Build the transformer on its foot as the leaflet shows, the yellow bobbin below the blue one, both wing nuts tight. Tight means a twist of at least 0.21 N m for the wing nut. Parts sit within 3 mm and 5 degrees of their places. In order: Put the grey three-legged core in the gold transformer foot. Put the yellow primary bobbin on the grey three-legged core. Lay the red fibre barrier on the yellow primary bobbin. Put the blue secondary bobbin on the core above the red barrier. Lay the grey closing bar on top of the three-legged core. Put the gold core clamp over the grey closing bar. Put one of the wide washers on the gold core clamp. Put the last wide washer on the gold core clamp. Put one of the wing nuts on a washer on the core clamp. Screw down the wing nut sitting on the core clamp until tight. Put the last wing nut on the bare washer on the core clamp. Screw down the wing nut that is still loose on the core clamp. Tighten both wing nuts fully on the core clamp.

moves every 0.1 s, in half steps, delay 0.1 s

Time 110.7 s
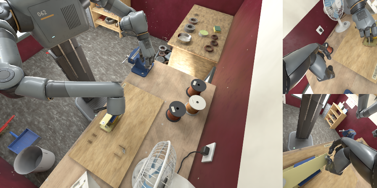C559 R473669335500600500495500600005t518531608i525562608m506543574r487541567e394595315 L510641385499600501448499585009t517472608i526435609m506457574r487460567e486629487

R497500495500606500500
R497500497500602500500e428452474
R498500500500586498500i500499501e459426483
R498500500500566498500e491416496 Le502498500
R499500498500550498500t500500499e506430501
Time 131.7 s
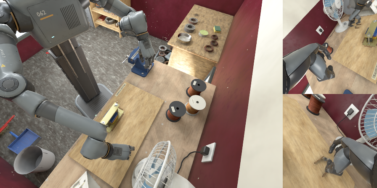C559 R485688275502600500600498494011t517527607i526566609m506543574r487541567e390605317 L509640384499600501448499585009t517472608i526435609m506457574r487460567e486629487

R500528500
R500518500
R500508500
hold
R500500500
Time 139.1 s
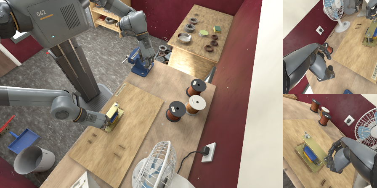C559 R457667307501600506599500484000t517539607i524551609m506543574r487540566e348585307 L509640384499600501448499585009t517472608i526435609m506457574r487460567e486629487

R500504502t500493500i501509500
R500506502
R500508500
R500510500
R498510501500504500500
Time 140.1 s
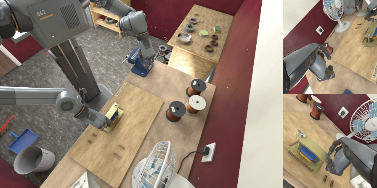C559 R456669307500600501590501457005t517531607i525561609m506543575r487540566e348592308 L509640384499600501448499585009t517472608i526435609m506457574r487460567e486629487

R501498504498590500500
R500500502498592500500e560546507
R500500502500592500500
R499500504500592502500e575542515
R501500504500588502500t501501500
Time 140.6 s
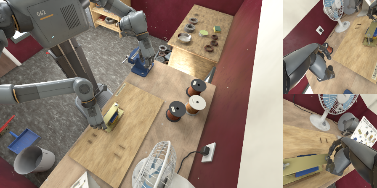C559 R456669308501600501527501404005t517531607i525561609m506543575r487540566e361604310 L509640384499600501448499585009t517472608i526435609m506457574r487460567e486629487

R501498504500572502500
R499500504500552502500
R500500502500528502500
Rt501501500
hold
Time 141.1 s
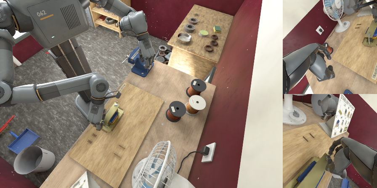C559 R456669309501600500470500405005t517531608i525562609m506543575r487540566e374613314 L509640384499600501448499585009t517472608i526435609m506457574r487460567e486629487

R500500500500500502500i500500501
Rt501501500e505492497
hold
hold
R499498498500476500500
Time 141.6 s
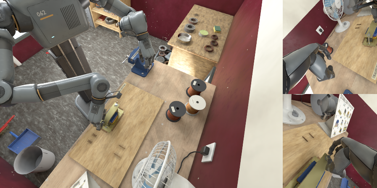C559 R456669309500600500470500405005t517531608i525562610m506543575r487540566e375612314 L509640384499600501448499585009t517472608i526435609m506457574r487460567e486629487

R499494496500448500500i500499499
R499492496502418500500
R499490496502394500500e416442474
R499488498500384498500t500499500e408436481
R500488498500382498500e416436489
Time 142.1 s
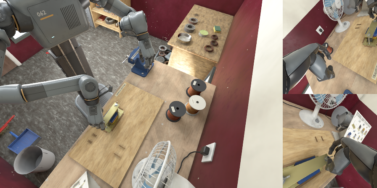C559 R456668308499600500526501404004t518532608i525561609m506543575r487540566e362604309 L509640384499600501448499585009t517472608i526435609m506457574r487460567e486629487

R500490498502382500500
R503488497502386499500
R505492497502406499500
R505494497502426499500e505446495
R502498499502436499500
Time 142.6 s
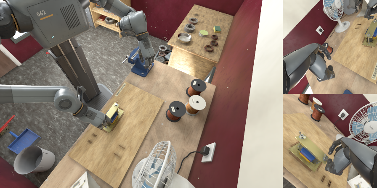C559 R456665307499600500596501473005t518531608i525561609m506543575r487540566e347588308 L509640384499600501448499585009t517472608i526435609m506457574r487460567e486629487

R502498499500440498500
R502498499500442500500
R504498499500442500500
R503500503502440500500e523530500
R503500503501434502500e518562501
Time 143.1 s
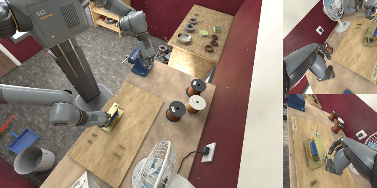C559 R457665307500600500596500530005t518531608i525561609m506543575r487540566e354579306 L509640384499600501448499585009t517472608i526435609m506457574r487460567e486629487

R501500502500414502500
R501500502500396500500
R503504505502386500500
R504508507501386502500
R502514507500408502500
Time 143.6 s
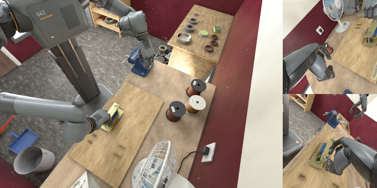C559 R457665307501600500542500591005t518531608i525561609m506543575r487540566e369593308 L509640384499600501448499585009t517472608i526435609m506457574r487460567e486629487

R501516502500440502500e565510521
R496516499499492504500e517504506
R497510497498544501500e464498489
R495508495498584501500e419490479
R495502495500606500500e400482479
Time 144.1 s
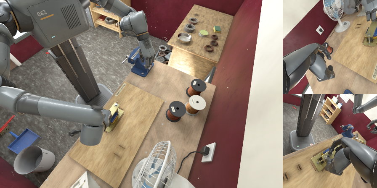C559 R458669308500600500513500599005t518531608i525561609m506543575r487540566e379596310 L510641384499600501448499585009t517472608i526435609m506457574r487460567e486629487

R495500495500612498500
R497500495500608498500e414454490
R499500498500590498500e444434494
R499498498500568498500t500501500
R499500498500560498500
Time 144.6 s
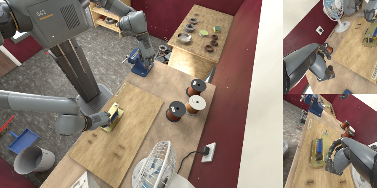C559 R457670307499600500588501548005t518531608i525562609m506543575r487540566e357586306 L509640384499600501448499585009t517472608i526435609m506457574r487460567e486629487

R499500498500556498500
R496500499500556498500
R496500501500558500500
R498500501500558500500
R498500500500560498500t500499500
